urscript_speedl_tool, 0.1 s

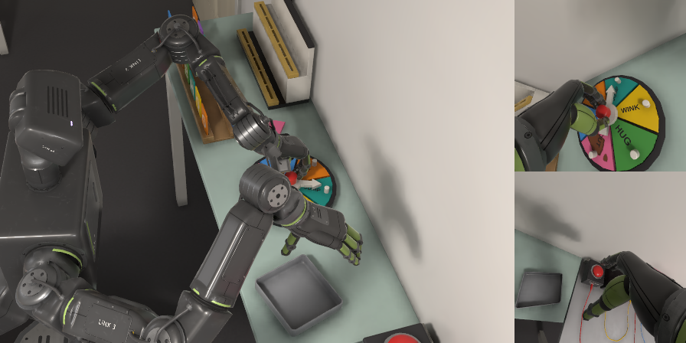R 137 1156 811, 0 100 0, 100 0 7, 96, tips 15 -12 123, 21 106 124, 4 106 125, -13 107 122, -28 104 102. L 111 1422 1205, 0 100 -1, -84 -1 -54, 21, tips 15 -29 124, 24 -66 125, 6 -66 125, -10 -42 56, -22 -42 51. Camera 1478, 2 76 65, 100 -2 0

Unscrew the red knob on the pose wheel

speedl(in_tool([-0.004, -0.001, 0.000, 0.00, 0.00, 0.00]), a=5) # right
rq_move(0) # right
set_thumb([0.000, 0.000, 0.000]) # right
set_index([0.000, 0.000, 0.000]) # right
set_middle([0.000, 0.000, 0.000]) # right
set_ring([0.000, 0.000, 0.000]) # right
set_little([0.000, 0.000, 0.000]) # right
speedl(in_tool([0.004, 0.003, -0.011, 0.07, -0.04, -2.08]), a=5) # left
rq_move(238) # left
set_thumb([0.000, 0.000, 0.000]) # left
set_index([0.000, 0.000, 0.000]) # left
set_middle([0.000, 0.000, 0.000]) # left
set_ring([0.000, 0.000, 0.000]) # left
set_little([0.000, 0.000, 0.000]) # left
